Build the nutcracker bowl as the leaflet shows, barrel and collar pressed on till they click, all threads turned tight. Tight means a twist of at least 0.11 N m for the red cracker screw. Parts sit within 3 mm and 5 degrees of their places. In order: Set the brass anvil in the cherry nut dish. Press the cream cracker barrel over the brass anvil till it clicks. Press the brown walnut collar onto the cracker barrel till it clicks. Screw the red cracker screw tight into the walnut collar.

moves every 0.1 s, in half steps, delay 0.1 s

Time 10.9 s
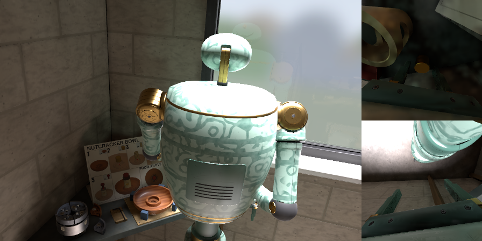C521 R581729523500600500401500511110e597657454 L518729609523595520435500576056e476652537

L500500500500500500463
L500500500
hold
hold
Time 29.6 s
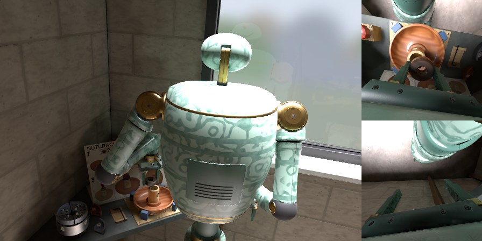C521 R581729523500600500401500511110e597657454 L475703547501600495408499460056e437651487

L507514502
L499510498
L499504498
hold
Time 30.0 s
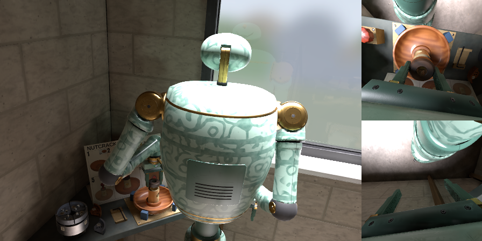C521 R581729523500600500401500511110e597657454 L477705548502600496408500461056e440653488

hold
L500502497
L499508496
L500516497
L500524497
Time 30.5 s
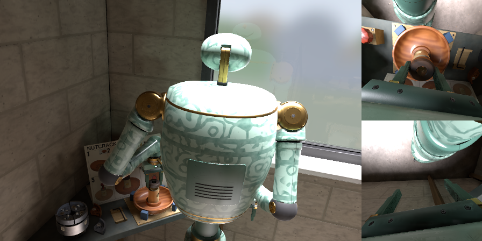C521 R581729523500600500401500511110e597657454 L477706547502600496408500461056e440652487

L500520500
L500512500
L500506500
hold
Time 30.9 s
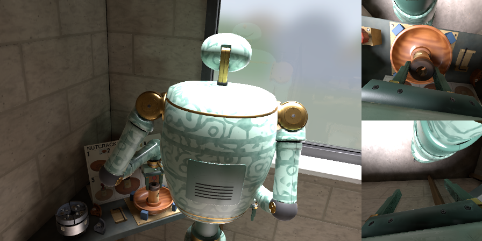C521 R581729523500600500401500511110e597657454 L478710547502600496408500461056e440653487

hold
L499510498
L499516498
L499522498
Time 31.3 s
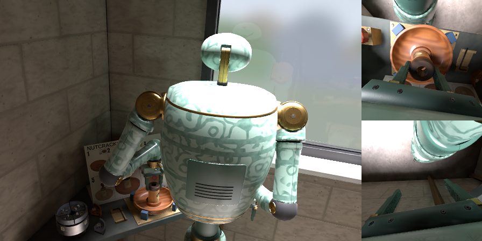C521 R581729523500600500401500511110e597657454 L478710548502600496408500461055e440653487

L500526497
L499526498
hold
hold
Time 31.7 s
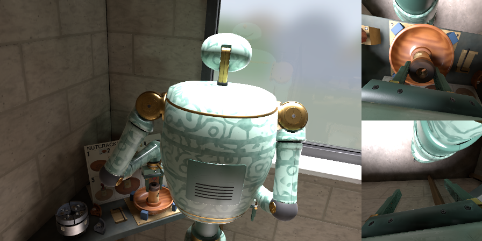C521 R581730523500600500401500511110e597657454 L478712548502600497408501460056e440653487

L499506498498502501500
L499498498e506504498
L499496498
L500494497
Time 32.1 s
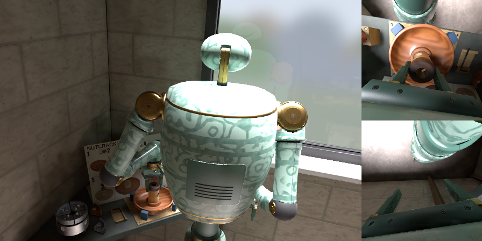C521 R581729523500600500401500511110e597657454 L477712548502600496408501461055e441653486

hold
L500494500
hold
hold
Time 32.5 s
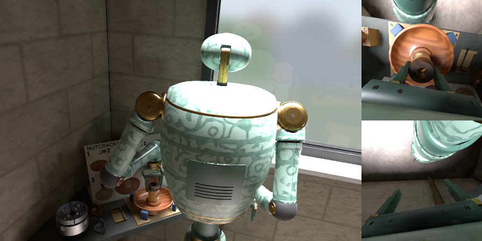C521 R581729523500600500401500511110e597657454 L477712547502600496408500461055e441653486

L502496499500500500511
hold
L500496500
L500480500
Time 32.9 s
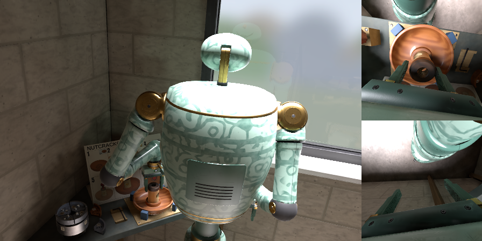C521 R581729523500600500401500511110e597657454 L478711547502600496408500461066e441653486

L501452502
L524440504503506500500
L556446511507514502500
L582470517509522505500
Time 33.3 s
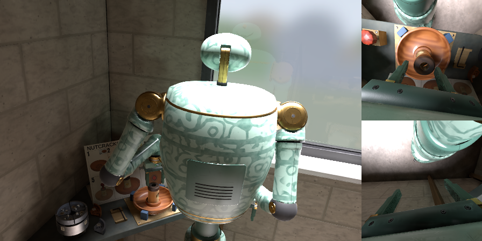C521 R581729523500600500401500511110e597657454 L483701548501600498406501465066e442654489

L596494521511526504500
L599514522513526503500
L598524520513526503500
L596532519514526501500
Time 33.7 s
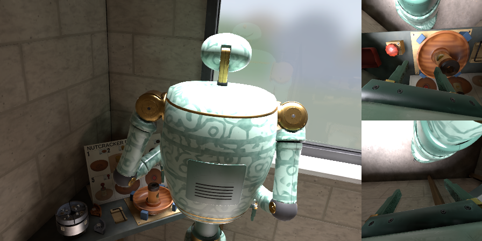C521 R581729523500600500401500511110e597657454 L500702552499600506402500481066e452659495

L596536519513526500500
L589538519513524500500
L576538520512522498500
L550532513507516499500
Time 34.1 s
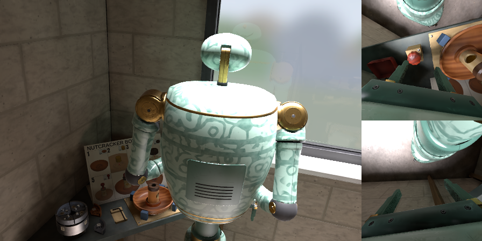C521 R581729523500600500401500511110e597657454 L521710557499599516400499500066e464661504

L521524506
L503516503
L498510501
hold
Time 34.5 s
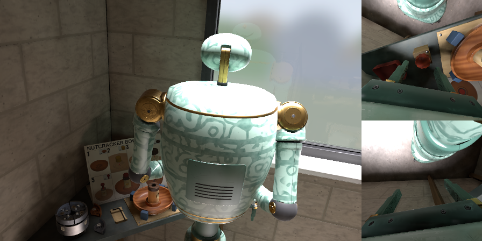C521 R581729523500600500401500511110e597657454 L524714558500599517400499504066e465661506

hold
hold
L498520501
L497538505502500499500
L496542508e489496515
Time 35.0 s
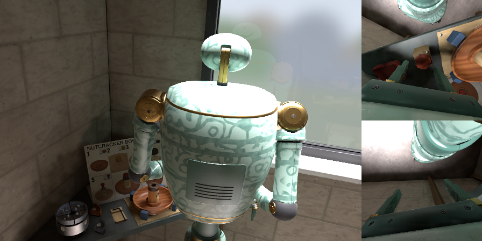C521 R581729523500600500401500511110e597657454 L524717558500599517400499503066e464661507

L498534507
L498520504
hold
hold
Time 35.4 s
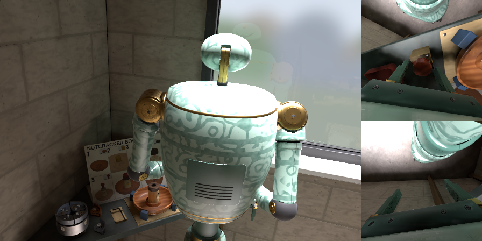C521 R581729523500600500401500511110e597657454 L523723559500598517400500503066e463661509

hold
L500500500500500500460
hold
hold
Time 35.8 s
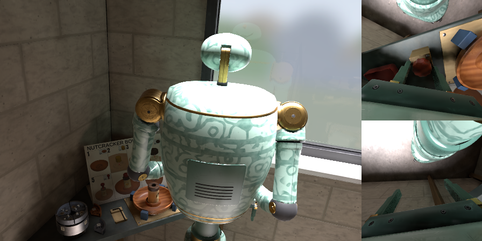C521 R581729523500600500401500511110e597657454 L523723559501598517400500503043e463661509

hold
L500486500
L500462500
L499442498499498498500
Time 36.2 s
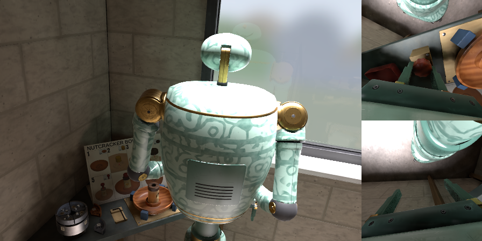C521 R581729523500600500401500511110e597657454 L523721559501598517400500504042e463661509

L496434498
L484432493500492500500e500502482
L463430487501480502500e494502468
L443434482501470502500
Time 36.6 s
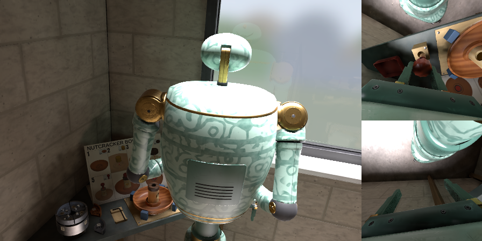C521 R581730523500600500401500511110e597657454 L521707558501598517400501499042e463661505

L435444481498466501500
L433454483498464501500
L435460484500464503500
L434464487500462503500e507500455
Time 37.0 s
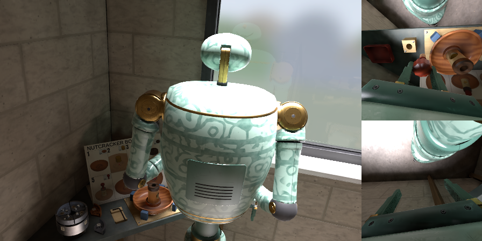C521 R581729523500600500401500511110e597657454 L508696554497599517403501475042e462661495

L434468487500462503500
L433470485498462501500
L433472485498464501500
L433478485500464503500
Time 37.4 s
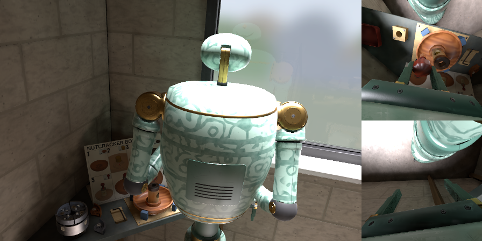C521 R581729523500600500401500511110e597657454 L492688551492599515414501448042e465661484

L433484485500462503500e511496470
L436494486500464500500e499494474
L443504488500470500500e489494478
L458512491500478503500e482494484
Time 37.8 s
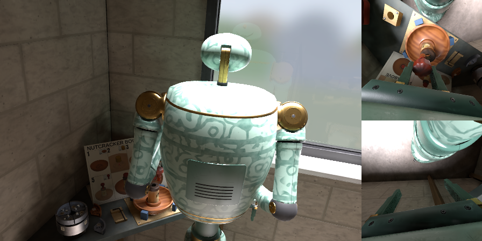C521 R581730523500600500401500511110e597657454 L481687549489599513428501431042e466660479

L481514495
L496514498500496500500
L500510500
L500504500
